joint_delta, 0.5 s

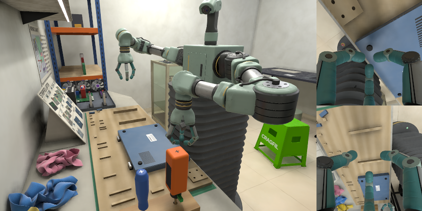R joints 109 62 -89 119 -118 126 53, 395 -310 249, -1 0 -100, -77 63 1, 51, tips 0 -35 146, 28 16 146, -29 17 146. L joints 79 62 -86 140 -133 110 41, 327 261 85, 0 0 -100, 100 -1 0, 19, tips 0 17 132, 15 -9 133, -15 -9 133. Torso joints 337. Base. Camera 659 809 467, -37 -87 -33, -92 39 0

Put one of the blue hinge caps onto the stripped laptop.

R394448478276435409565503t500499500i502501501m498501500 L629510560478615604421499t500500500i500500500m500500500 B500500500
